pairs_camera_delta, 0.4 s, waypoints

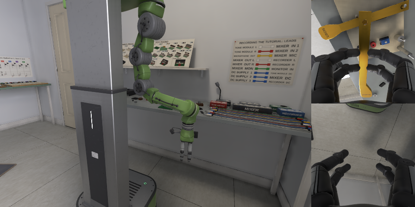R 160 271 771, -2 97 24, 23 -23 95, 60, tips 18 -38 147, 18 38 147, -18 38 147, -18 -38 147. L -447 -138 1485, -2 97 24, 70 -15 69, 13, tips 19 15 129, 18 -14 130, -18 -13 130, -18 15 130. Base. Camera 1107, 2 -97 -24

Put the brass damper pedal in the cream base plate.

R: position x=+0 y=+0 z=+0 thumb thumb_x=+0 thumb_y=+0 thumb_z=+0 index index_x=+0 index_y=+0 index_z=+0 middle middle_x=+0 middle_y=+0 middle_z=+0 ring ring_x=+0 ring_y=+0 ring_z=+0 | L: position x=+9 y=-7 z=+15 rotation rx=-0.6 ry=+30.4 rz=+7.6 grip=-13 thumb thumb_x=+0 thumb_y=-14 thumb_z=-10 index index_x=+0 index_y=+23 index_z=-15 middle middle_x=+0 middle_y=+26 middle_z=-19 ring ring_x=+1 ring_y=-26 ring_z=-19 | base forward=+0 left=+0 turn_left=+0.0
